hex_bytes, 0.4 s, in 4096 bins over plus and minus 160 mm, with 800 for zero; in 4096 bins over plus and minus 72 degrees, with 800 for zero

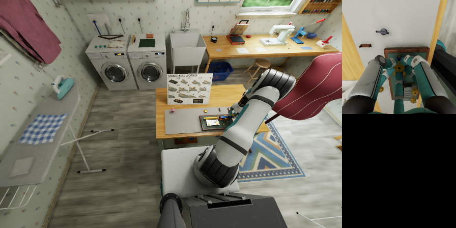R 550 845 531, 0 100 0, -79 0 -61, 19, tips 0 -17 146, 17 -5 147, 11 14 146, -11 15 146, -16 -5 146. Base. Camera 941, 1 84 54, 100 -1 0

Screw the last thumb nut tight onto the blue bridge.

7FE804846800800800F84800800800800800800800800800800800800800800800800800800
